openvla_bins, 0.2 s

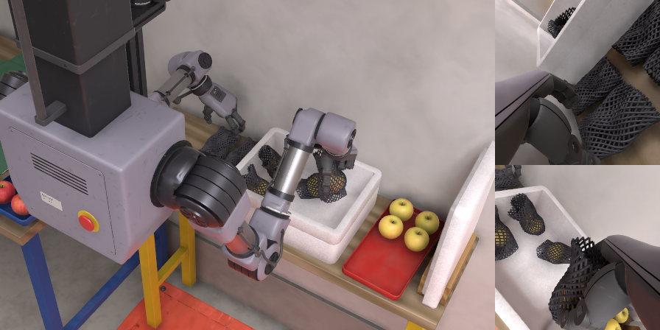R 197 35 1679, -4 83 56, 26 -53 81, 55, tips 15 10 124, 23 79 125, 5 82 126, -12 43 56, -28 40 51. L -70 -113 2020, 9 55 83, -87 -35 34, 82, tips 15 2 124, 25 -95 125, 5 -95 125, -11 -40 66, -27 -37 60. Base. Camera 1376, 3 -73 -69

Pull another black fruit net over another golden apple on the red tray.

111 117 138 137 106 111 107 128 128 128 128 128 128 128 128 128 128 128 128 128 128 128 127 136 137 130 127 127 218 128 128 128 128 128 128 128 128 128 128 128 128 128 128 128 128 128 128
